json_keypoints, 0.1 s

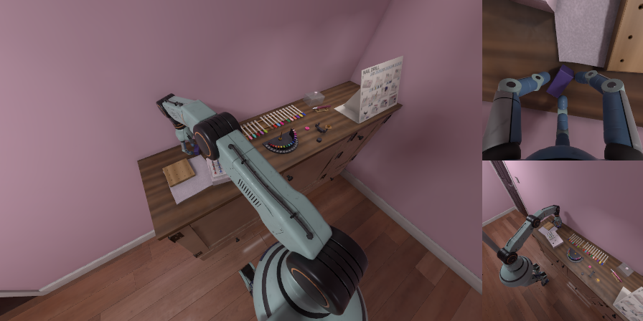R 649 77 32, -8 -16 -98, 46 87 -18, 46, tips 0 -31 147, 27 15 147, -27 15 147. Base. Head -31 52. Camera 36 171 645, 53 -32 -78, -52 -85 0
{"arm": {"points": [659.1, 95.9, 150.5, 633.9, 48.0, 38.4, 664.6, 105.7, 26.5], "thumb": [0.0, -31.4, 146.6], "index": [27.0, 15.5, 146.6], "middle": [-27.2, 15.4, 146.9]}, "base": [0.0, 0.0, 0.000], "head": [-0.548, 0.899]}

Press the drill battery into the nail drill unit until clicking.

{"arm": {"points": [659.2, 95.6, 150.8, 634.1, 47.7, 38.6, 665.0, 105.6, 26.7], "index": [27.4, 16.0, 146.6], "middle": [-27.3, 15.4, 146.8]}, "base": [-0.1, -0.1, 0.000]}
